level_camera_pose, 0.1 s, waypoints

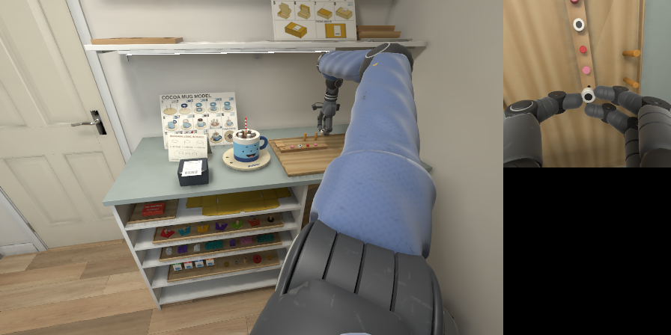R 384 452 1073, 2 100 9, 4 -9 99, 9, tips 0 -18 158, 15 19 160, -15 7 159. Base. Head -60 32. Camera 559, 0 53 85, 100 0 0
R596613518502600509504491599009t500500500i500500500m500500500 B500500500 E500500

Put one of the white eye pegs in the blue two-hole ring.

R592608516502599515489486598000t500503499i500496498 E502500
